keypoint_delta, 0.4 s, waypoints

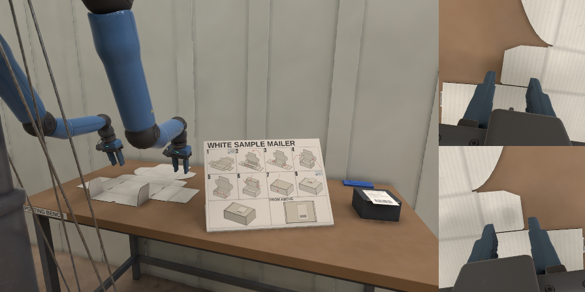R -178 367 1132, 0 96 26, 95 8 -29, 40. L -516 366 1247, 16 96 21, 94 -8 -34, 40. Base. Camera 1296, 0 22 98, 100 1 0

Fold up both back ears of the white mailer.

R501563519504501501504500501 L510564516499499502498498501 B500500500
